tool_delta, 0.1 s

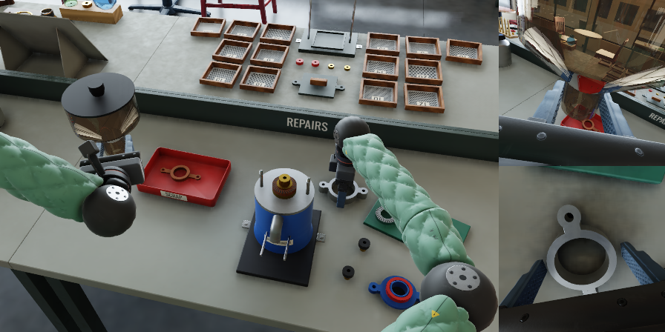R 227 997 860, 0 100 0, -24 0 -97, 102. L -300 646 692, -19 16 97, 98 0 20, 47. Base. Camera 1016, -3 72 69, 100 4 0

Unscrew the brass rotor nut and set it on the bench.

R500500482500500502500 L500500500500500500490 B500500500
